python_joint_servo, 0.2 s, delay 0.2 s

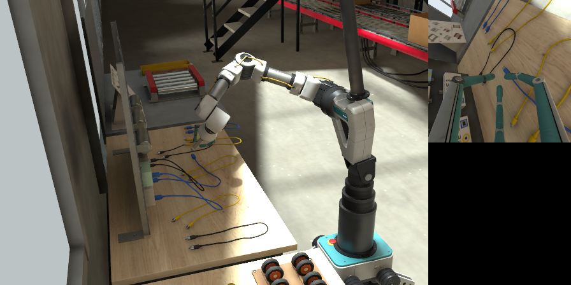R joints 125 27 -119 87 -106 104 126, 664 -285 96, 21 -72 -66, -17 64 -75, 26, tips 0 -20 200, 16 10 199, -17 10 199. Torso joints 210. Base. Camera 963 1562 986, -18 -88 -43, -97 23 -7
arm.servo_j([2.190, 0.466, -2.083, 1.520, -1.847, 1.817, 2.204])
arm.gripper.move(0.026)
arm.move_thumb(0.000, -0.020, 0.200)
arm.move_index(0.016, 0.010, 0.199)
arm.move_middle(-0.017, 0.010, 0.199)
torso.move(0.210)
base.move(0.000, 0.000, 0.000)

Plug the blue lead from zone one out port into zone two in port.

arm.servo_j([2.125, 0.486, -2.104, 1.510, -1.876, 1.786, 2.244])
arm.gripper.move(0.027)
